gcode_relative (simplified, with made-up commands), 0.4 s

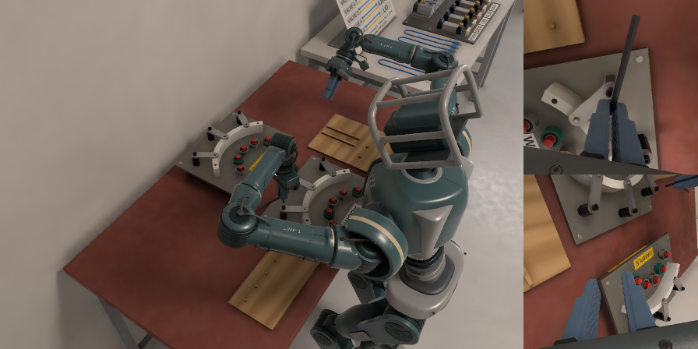R 462 -297 207, 0 71 -71, 1 71 71, 24. L 379 96 118, 0 0 -100, 93 -36 0, 5. Base. Camera -159 873 1239, 42 -53 -74, -80 -59 -3

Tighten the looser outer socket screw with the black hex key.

T2 G91 G1 X0.1 Y0.3 Z-1.9 A0.0 B0.0 C2.9 S0.2
